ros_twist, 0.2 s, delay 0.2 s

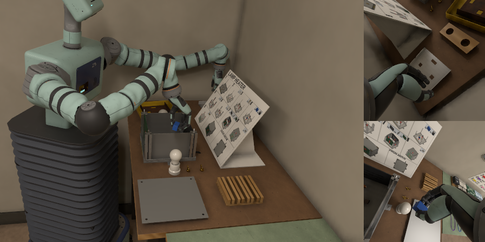R 502 -122 202, -26 0 -97, 97 0 -26, 12, tips 13 28 104, 19 52 105, 5 52 105. L 532 553 105, -28 48 -83, -42 72 56, 16, tips 13 -25 104, 18 -53 105, 4 -53 105. Base. Camera 718 -1045 708, -19 87 -46, 97 25 8

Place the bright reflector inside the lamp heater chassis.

right_twist: {linear: {x: 0.000, y: -0.002, z: 0.000}, angular: {x: 0.00, y: 0.00, z: 0.00}}
right_gripper: {position: 0.000}
right_thumb: {thumb_x: 0.000, thumb_y: 0.000, thumb_z: 0.000}
right_index: {index_x: 0.000, index_y: 0.000, index_z: 0.000}
right_middle: {middle_x: 0.000, middle_y: 0.000, middle_z: 0.000}
left_twist: {linear: {x: -0.012, y: 0.013, z: -0.143}, angular: {x: 0.00, y: 0.00, z: 0.00}}
left_gripper: {position: 0.016}
left_thumb: {thumb_x: 0.000, thumb_y: 0.000, thumb_z: 0.000}
left_index: {index_x: 0.000, index_y: 0.000, index_z: 0.000}
left_middle: {middle_x: 0.000, middle_y: 0.000, middle_z: 0.000}
cmd_vel: {linear: {x: 0.000, y: 0.000}, angular: {z: 0.00}}
